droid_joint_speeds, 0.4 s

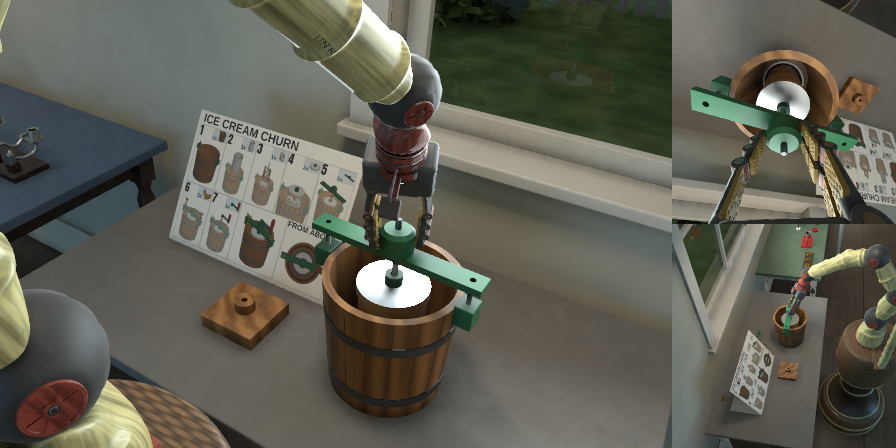R joints 22 -17 48 99 24 35 -58, 528 -129 302, 35 11 -93, -32 95 -1, 53. Torso joints 203. Base. Camera -152 -399 809, 72 40 -56, 49 -87 2

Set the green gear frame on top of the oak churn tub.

[-0.01, 0.03, 0.07, 0.01, 0.04, -0.12, -0.05, 0.67, 0.000, 0.000, 0.000, 0.000]
